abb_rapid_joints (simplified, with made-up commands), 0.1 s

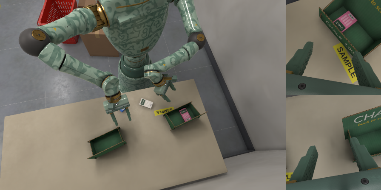R joints -34 131 18 125 52 -50 -60, 524 -329 217, 70 -9 -71, -14 -99 -2, 57. L joints 80 -5 -91 83 94 -140 -8, 503 -24 142, 51 36 -78, 58 -81 0, 68. Torso joints 347. Base. Camera 708 -332 1010, -30 18 -94, 48 88 1
T_ROB_R: MoveAbsJ [-34.4,130.9,18.4,125.5,51.8,-50.2,-60.3], v10, fine, tool0;
T_ROB_R: g_MoveTo 57.3;
T_ROB_L: MoveAbsJ [80.3,-4.6,-90.9,82.9,94.3,-139.9,-8.0], v10, fine, tool0;
T_ROB_L: g_MoveTo 68.4;
Set_torso [346.8];
Set_base [0.0,0.0,0.0];

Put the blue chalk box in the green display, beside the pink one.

T_ROB_R: MoveAbsJ [-34.4,131.0,18.5,125.5,51.9,-50.2,-60.2], v500, fine, tool0;
T_ROB_L: MoveAbsJ [80.3,-4.6,-90.8,83.0,94.2,-139.8,-8.1], v400, fine, tool0;
Set_base [-21.2,-34.6,-3.5];
